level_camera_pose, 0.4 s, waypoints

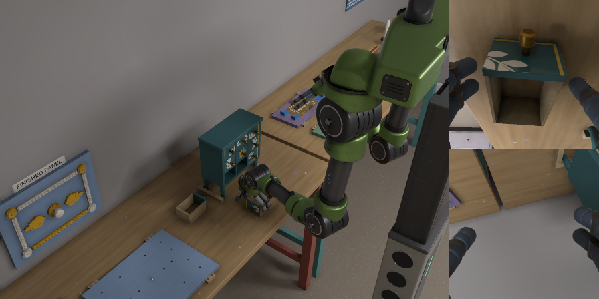R 308 1086 1747, -59 76 26, -60 -20 -77, 96, tips 0 -57 145, 12 55 147, -12 56 146. L 97 1325 1396, 21 95 21, -71 0 71, 90, tips 0 54 146, 12 -53 147, -12 -53 147. Base. Camera 1375, -1 61 80, 100 2 0
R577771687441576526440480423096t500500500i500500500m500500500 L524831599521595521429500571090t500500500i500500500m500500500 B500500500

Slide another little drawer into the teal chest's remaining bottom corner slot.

Rm500499500 L525834600521595521429500571052t500485500i500514500m500514500
